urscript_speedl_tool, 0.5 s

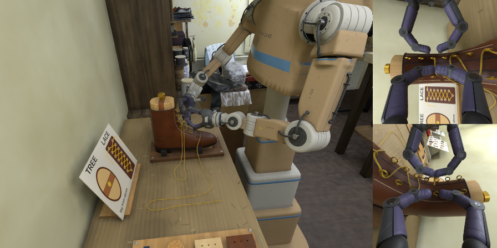R -41 463 855, -28 12 -95, -26 -96 -5, 12, tips 0 -14 130, 0 14 131. L -30 462 827, -85 18 49, 22 97 3, 0, tips 0 8 131, 0 -6 132. Base. Camera 642, -2 51 86, 100 5 0

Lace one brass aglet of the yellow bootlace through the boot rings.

speedl(in_tool([-0.021, 0.004, 0.016, -0.09, 0.09, -0.11]), a=5) # right
rq_move(231) # right
set_thumb([0.000, 0.000, 0.000]) # right
set_index([0.000, 0.000, 0.000]) # right
speedl(in_tool([-0.020, -0.004, 0.014, 0.03, -0.11, 0.03]), a=5) # left
rq_move(255) # left
set_thumb([0.000, 0.008, 0.005]) # left
set_index([0.000, -0.013, 0.010]) # left
set_base([0.000, 0.000, 0.000])
